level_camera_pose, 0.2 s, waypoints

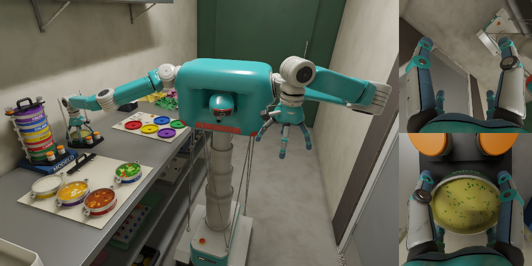R -702 659 1194, 0 100 2, -91 1 -41, 126, tips 0 -72 124, 71 0 124, 0 71 124, -71 0 124. L 253 356 601, 0 100 0, -95 0 33, 126, tips 0 73 123, 73 0 123, 0 -73 123, -73 0 123. Base. Camera 696, 0 47 88, 100 0 0
R324665548500600502409501459126t500500500i500500500m500500500r500500500 L563589400500600500405500533126t500500500i500500500m500500500r500500500 B500500500

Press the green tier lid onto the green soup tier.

R324664548t500499500i501500500m500501500r499500500
